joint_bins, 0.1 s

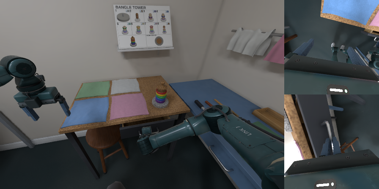R joints 67 24 -114 97 -163 84 16, 500 -148 727, 68 -31 -67, -70 -1 -71, 10. L joints 93 51 -85 90 92 -97 39, 502 284 981, 0 0 -100, 0 -100 0, 110. Torso joints 361. Base. Head -12 35. Camera 116 -18 1306, 80 -17 -57, -21 -98 0

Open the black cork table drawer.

128 128 128 130 127 129 129 17 128 128 128 128 128 128 128 255 128 128 128 128 128 128
